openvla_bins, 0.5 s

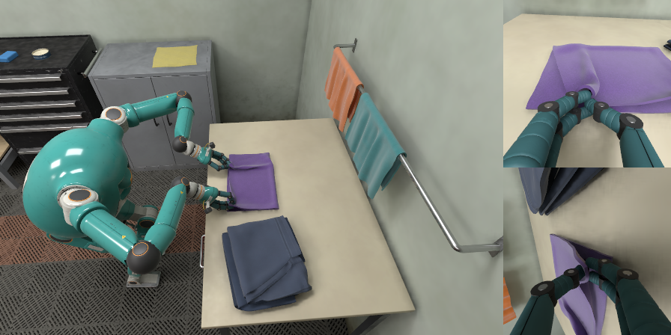R -86 149 1178, 75 34 57, -64 59 49, 0, tips 0 -9 146, 12 6 147, -12 7 148. L -115 -10 1319, 82 39 41, -1 74 -68, 0, tips 0 5 143, 12 -2 146, -12 3 144. Base. Camera 1802, 0 -67 -74

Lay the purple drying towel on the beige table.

128 128 128 130 128 128 1 128 128 128 128 128 128 128 128 128 129 126 130 128 128 128 19 128 156 138 128 101 136 128 102 136 128 128 128
